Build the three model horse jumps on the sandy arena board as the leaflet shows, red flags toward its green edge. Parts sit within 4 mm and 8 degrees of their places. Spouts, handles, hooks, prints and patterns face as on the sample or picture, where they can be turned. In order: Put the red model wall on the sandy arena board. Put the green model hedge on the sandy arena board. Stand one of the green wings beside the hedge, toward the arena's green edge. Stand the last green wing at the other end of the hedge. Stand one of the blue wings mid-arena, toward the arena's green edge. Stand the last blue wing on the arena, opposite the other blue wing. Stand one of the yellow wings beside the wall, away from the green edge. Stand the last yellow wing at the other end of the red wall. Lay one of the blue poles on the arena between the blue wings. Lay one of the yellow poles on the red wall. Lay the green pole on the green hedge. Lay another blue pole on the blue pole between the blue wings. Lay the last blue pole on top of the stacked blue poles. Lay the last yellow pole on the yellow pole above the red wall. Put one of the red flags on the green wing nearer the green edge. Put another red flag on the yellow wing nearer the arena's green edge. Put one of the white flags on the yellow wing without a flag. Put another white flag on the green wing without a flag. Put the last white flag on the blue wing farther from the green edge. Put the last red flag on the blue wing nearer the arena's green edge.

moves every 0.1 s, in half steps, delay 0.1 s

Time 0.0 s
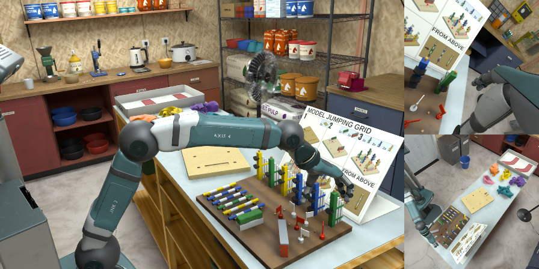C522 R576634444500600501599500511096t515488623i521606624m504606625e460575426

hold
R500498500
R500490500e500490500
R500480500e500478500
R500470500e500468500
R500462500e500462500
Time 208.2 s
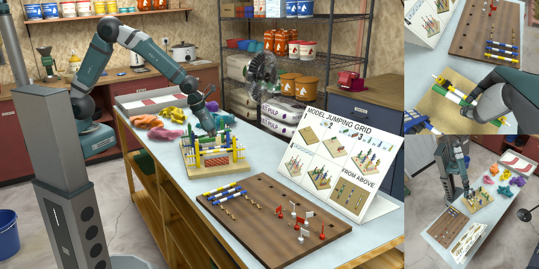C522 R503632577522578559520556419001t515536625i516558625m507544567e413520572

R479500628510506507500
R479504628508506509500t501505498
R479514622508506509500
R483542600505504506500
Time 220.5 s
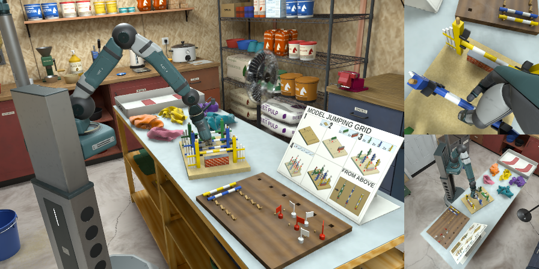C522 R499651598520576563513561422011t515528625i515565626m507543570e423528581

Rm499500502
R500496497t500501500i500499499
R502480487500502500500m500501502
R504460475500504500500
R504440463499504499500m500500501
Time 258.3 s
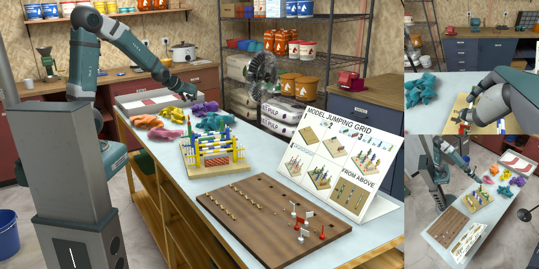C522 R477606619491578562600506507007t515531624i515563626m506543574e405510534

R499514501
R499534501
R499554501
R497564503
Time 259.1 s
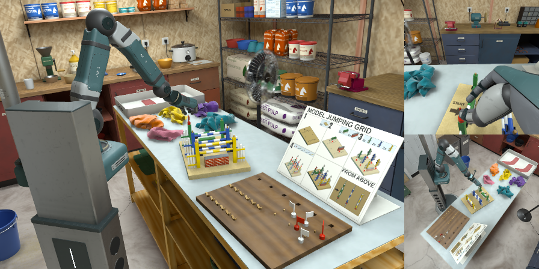C522 R476624620490578562599507508007t515531624i515563626m506544574e414513543

R497532497
R492516491500500500500
R491504490
R493500493
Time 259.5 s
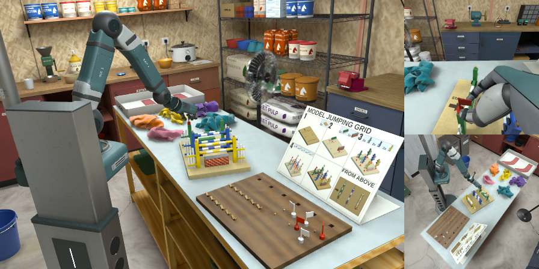C522 R475630619490578562599507508007t515531624i515563626m506544574e417516546

R500496500
R505490506
R503482500
R492474488
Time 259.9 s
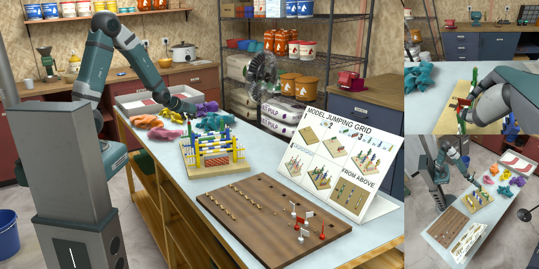C522 R475628619490578562599507508007t515531624i515563626m506544574e417515546

R484468480
R484466480
R488476484
R495488494500500500500
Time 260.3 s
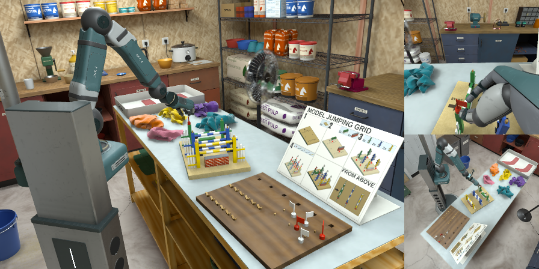C522 R472622615490578562600506507007t515531624i515563626m506544574e411512540

hold
hold
hold
R512502478500506500500t500493500i500507500
R527506453497512500500
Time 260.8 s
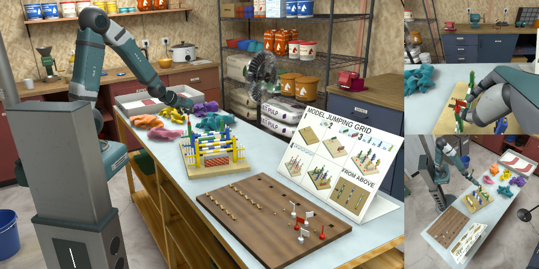C522 R471621615490578562600507507007t515531624i515563626m506544574e410511538

R543510428496516498500
R553514413496520498500
R559516402496524498500
R564516398496526498500
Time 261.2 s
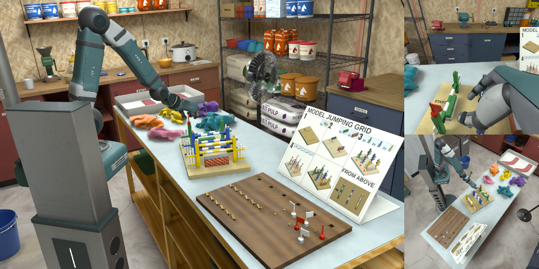C522 R479623602497579561600506496017t515524624i515569626m506544574e411511535

R565516394494526500500
R565516391493526498500
R565516391493526498500
R565516391494526500500
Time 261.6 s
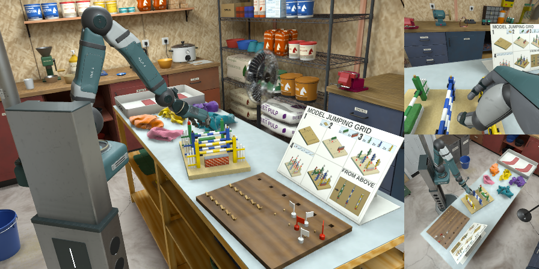C522 R493626581509581558597505478017t515524624i515569626m506544574e415511532

R567516389494526500500
R565516391494524500500
R565516391494524500500
R565516391494524500500
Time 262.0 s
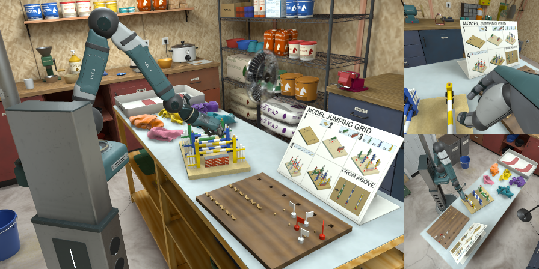C522 R506630559518583552592504461017t515524624i515569626m506544574e422513528

R567516389494522500500
R565516388493520501500
R564516389493520501500
R564516389494518500500
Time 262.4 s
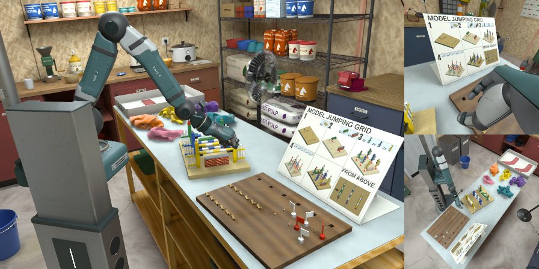C522 R518633540525585547586503448017t515524624i515569626m506544574e431517523

R565516391496518501500
R565516391496518501500
R564514389496516501500
R564514389496514501500
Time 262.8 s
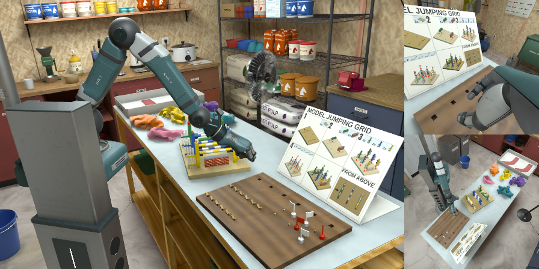C522 R533637516530587540577503437017t515524624i515569626m506544574e440522516

R564516389494512503500
R565516391494512503500
R564516392496512501500
R562516394496510501500
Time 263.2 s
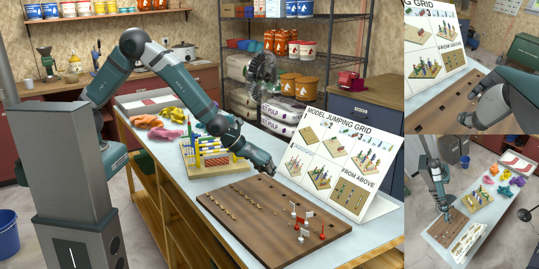C522 R545640497531589535572502430017t515524624i515569626m506544574e449530508

R562516394496510501500
R562516391496510501500
R564514392496508501500
R562514394496506501500
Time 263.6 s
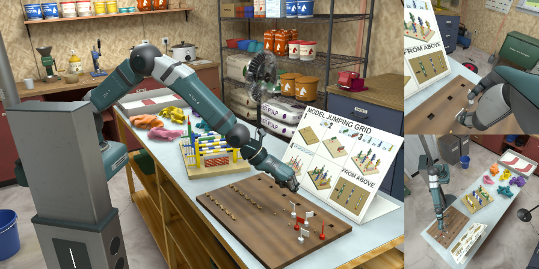C522 R559643475532590530566502425017t515524624i515569626m506544574e457542498

R561514398496506501500
R555514406496506501500
R545512425
R532508446497502500500
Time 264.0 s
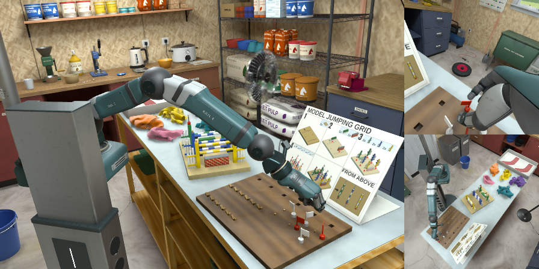C522 R573647451531592526562501422017t515524624i515569626m506544574e464559490

R518504470
hold
hold
hold
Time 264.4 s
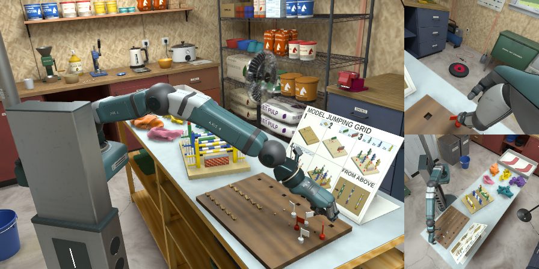C522 R578648444531592524561500421017t515524624i515569626m506544574e467568486

hold
hold
R499498499
hold
hold
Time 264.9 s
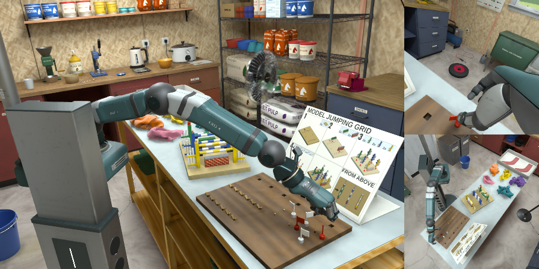C522 R578648444531592524561500421017t515524624i515569626m506544574e467568486

hold
R502522514
R505542526503498500500
R503552521
R501546510500498500500
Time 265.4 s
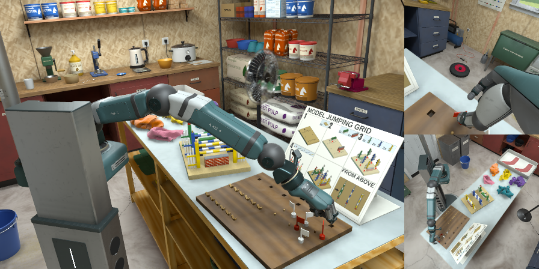C522 R578652447531592525562500421017t515524624i515569626m506544574e467569487

R500528503
hold
R500500500
Rt501506500i500494500
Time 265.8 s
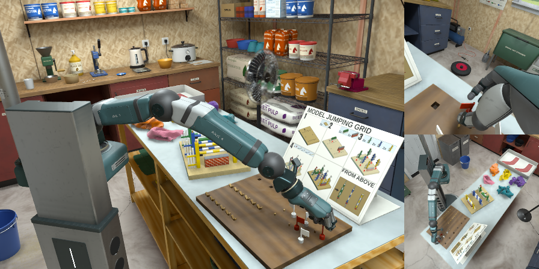C522 R578658448531592525562501422017t515524624i515569626m506544574e469573487

hold
Rt500506500i500494500
Rt500505500i500493500
Ri501494500
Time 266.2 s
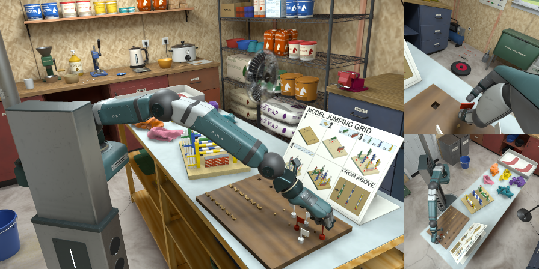C522 R578658448531592525562500422009t515530624i515564626m506544574e469573487

Rt500504500i501493500
Rt500504500i501493500
Rt500505500i501493500
Rt500505500i501494499
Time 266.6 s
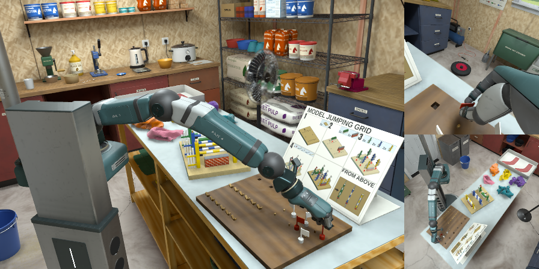C522 R578658448531592525562500422000t515535625i516556626m506544574e469573487

Rt499505500i500496499
Rt500503500
Rt500505498i500496499m500500499
Rt501508497i501491497m500500497
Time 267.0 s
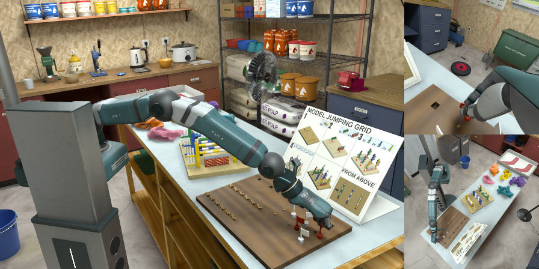C522 R578658448531592525562500422000t515538625i517552626m506544574e469573487

hold
Ri502491497m500500497
Rt501508497m500500497
Rm500500497
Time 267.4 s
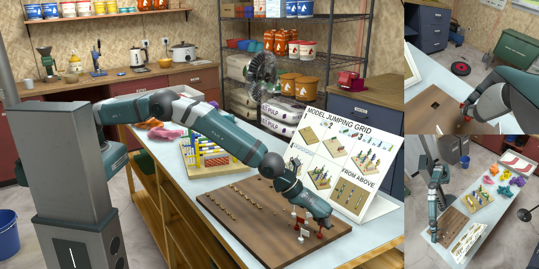C522 R578658448531592525562500422000t515538624i517550625m506544571e469573487

Rm500500497
hold
R500496500m500500497
R500478500
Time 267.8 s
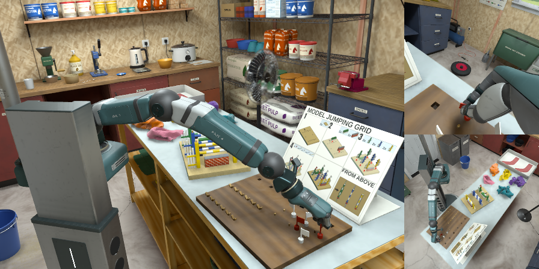C522 R578658448531592525562500422000t515538624i518550625m506544568e469573487

R499456501
R496434504m500500497
R494416508500498503500
R492396512497494506500
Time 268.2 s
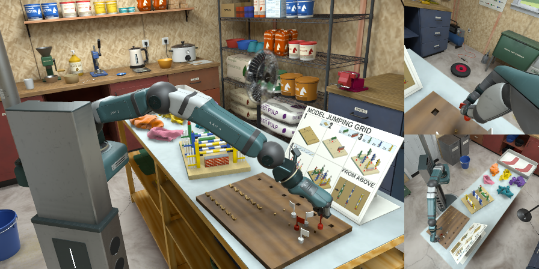C522 R578650448531592525562500422000t515538624i518550625m506544565e467567488

R488386519494490508500
R473396541489476518500
R456418565482460530500
R446452580479444539500
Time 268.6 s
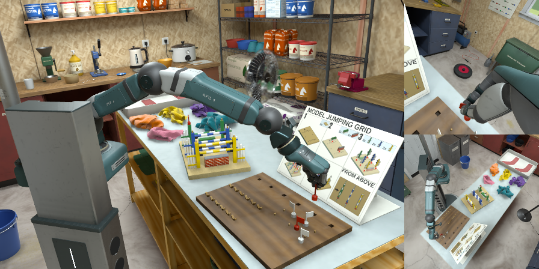C522 R573626454519596523572502431000t515538624i518550625m506544563e462553491

R443480588479436542500
R443496591480432543500
R441502592481430542500
R440502591484428539500t502509497m500501499
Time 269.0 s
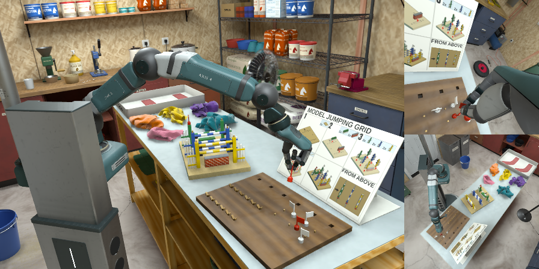C522 R559622471483598507593518468000t515538624i518550625m506544563e458543499

R440504591487426536500
R440504591489426535500
R440504588490424534500
R438504587493424534500
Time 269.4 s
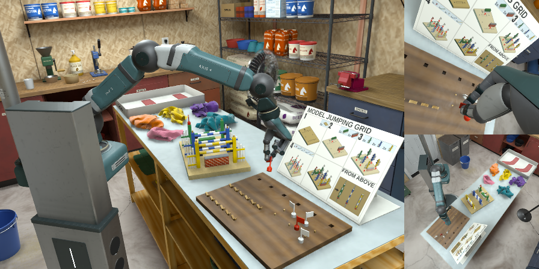C522 R546622489462591482590540515000t516538624i518550625m506545562e457538506

R437504588494424532500
R438504587499422531500
R439504584500422530500
R437504582502424528500
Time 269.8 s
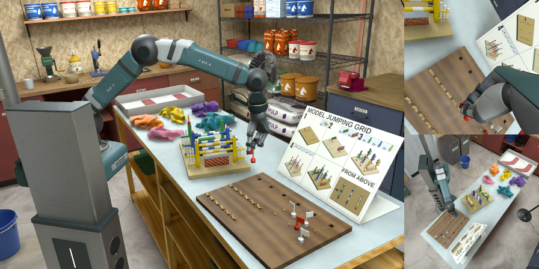C522 R533622506461581457559558556000t516538624i518550625m506545562e455535515

R436504581503424530500
R436502578506422530500
R437504577507422529500
R436504575509424530500
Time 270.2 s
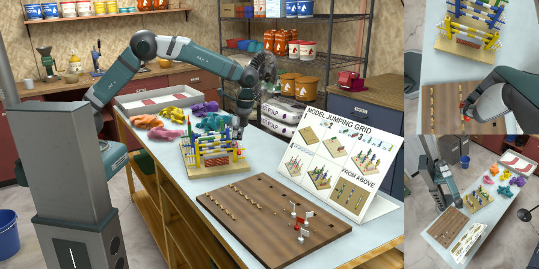C522 R520622522474576440507563577000t516538624i518550625m506545562e452532523

R438502574510426532500
R438502571513424532500
R438502571513424532500
R438500568514426533500
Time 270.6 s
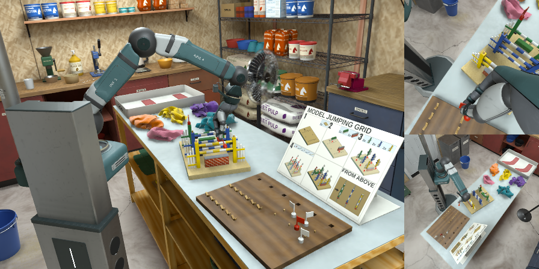C522 R507622538492577437453553570000t516538624i518550625m506545562e450531532

R439500567516426535500
R442500567517428536500
R442500567517430536500
R447500560516436535500
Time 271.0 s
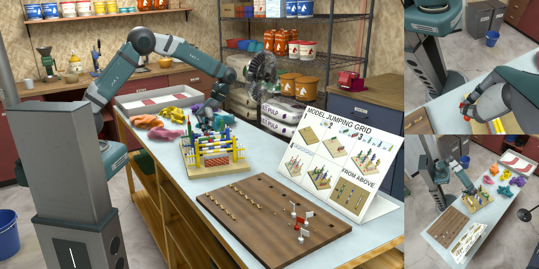C522 R495622553504584446412529538000t516538624i518550625m506545562e447530542

R454500553516446532500
R466500540512458527500
R475500529508470520500
R487500515505484512500
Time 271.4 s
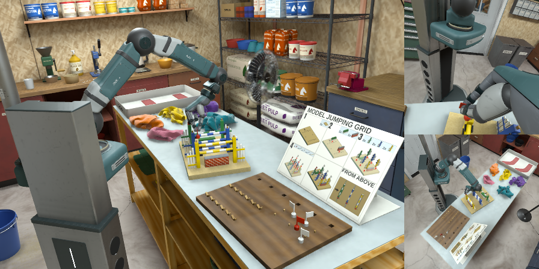C522 R485622564504590456400507504000t516538624i518550625m506545562e444532550

hold
hold
hold
Rt502509498i500493498
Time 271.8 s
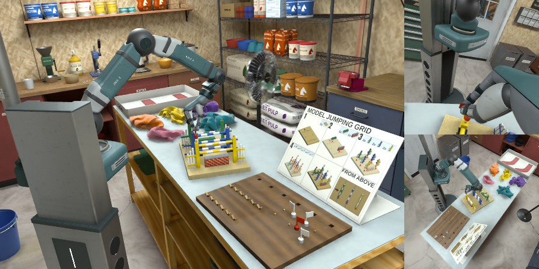C522 R484622565503590457400504500000t516538624i518550625m506545562e444532551

hold
R500504500
R501512501501498501500
R501516501
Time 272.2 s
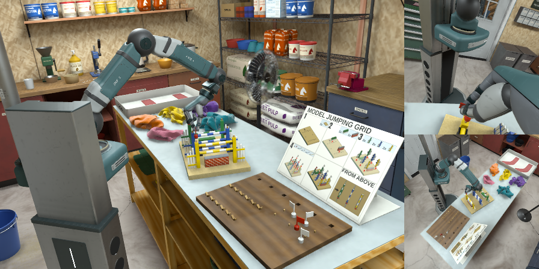C522 R484623565503590457400504500000t516538625i517549625m506545562e444532551

R501516501501498501500
R500514500
R500514500
R500512500
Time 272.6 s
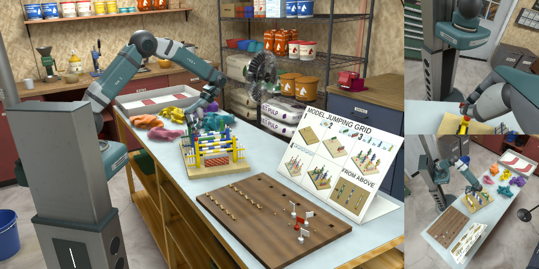C522 R484626566503591458400503498000t516538625i517550625m506545562e446534552

hold
hold
hold
Rt501505498i500497499
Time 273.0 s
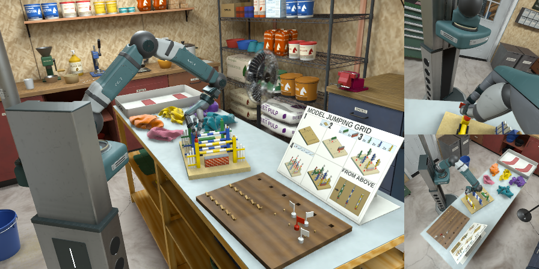C522 R484627566503591458400503498000t516538625i517550625m506545562e446534552

Rt500501500i500501500
Rt500498500i500502501
Rt500496500i499504501
Rt500491500i498514501m500499503
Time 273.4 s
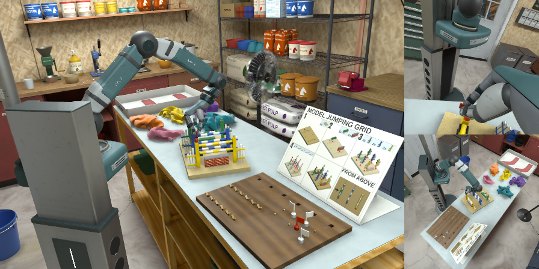C522 R484627566503591458400503498000t515535625i517550625m506545562e446534552

Rt500490499i497518501m500499506
Rt500495499i498513500m500500507
Rt500502499i500503499m500499506
Rt500504500m500501504
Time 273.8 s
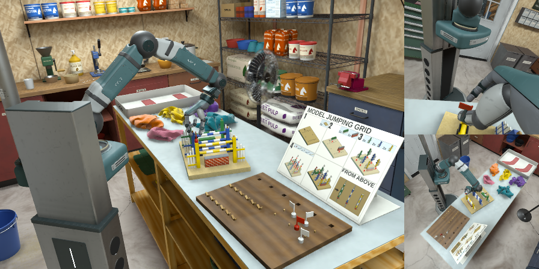C522 R485627566503591458400503498013t515527624i515566626m506544569e446534552

Rm500500502
R500490500m500500502
R499470501m500500502
R492460497
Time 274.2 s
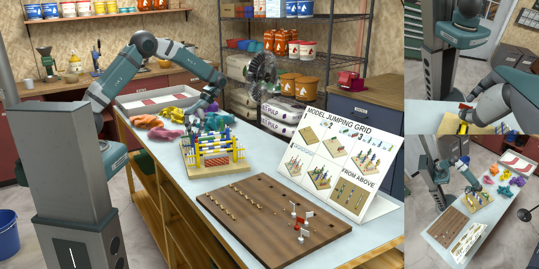C522 R485626566503591458400503498008t515531624i515563625m507544572e446534552

R485462492m500500502
R483474491
hold
hold
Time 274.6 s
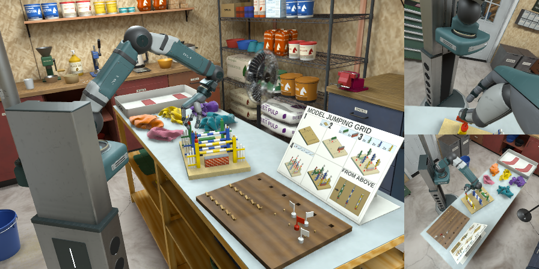C522 R482619564503591458400503498008t515531624i515563625m507544574e442530550

hold
hold
R509502489498512491500t500496500i500504500
R519506477492526483500
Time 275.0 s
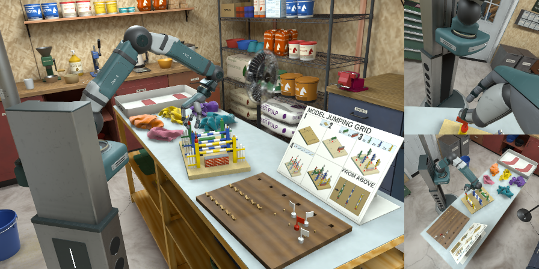C522 R482619564503591458400503499008t515531624i516563625m507544574e442530550

R530510464490540474500t500496500
R537514458487550468500
R544516451484558465500
R547516448484564465500
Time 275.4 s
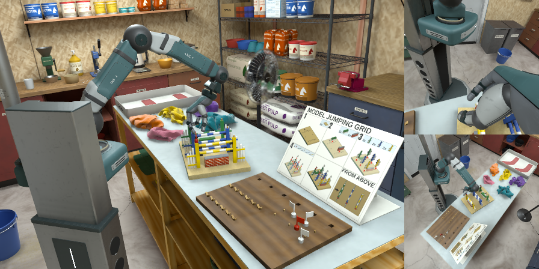C522 R489621556506586449407524528014t515527624i516567625m507544574e443529545

R550516445486568464500
R550518445486570464500
R550516445487570466500
R550516445489570467500
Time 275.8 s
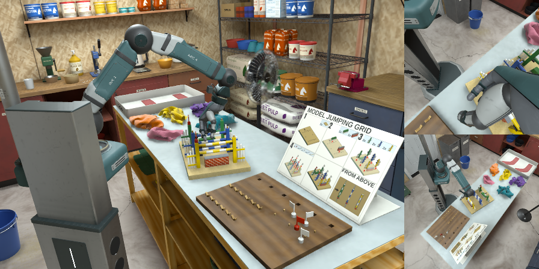C522 R498624545500579439435546560014t515527624i516567625m507544574e445528538

R550516445490570468500
R550516445491572470500
R552514444494572470500
R550514443495572472500
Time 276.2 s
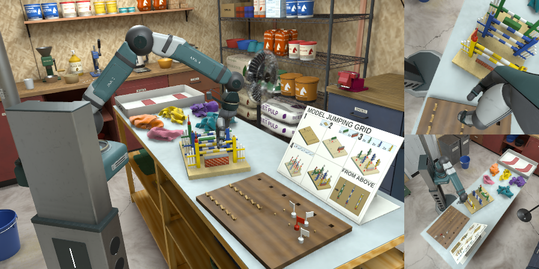C522 R510628532482576437492562578014t515527624i516567625m507544574e448529530

R552514441497572470500
R552514441498572472500
R552514438501572472500
R551514437503572470500
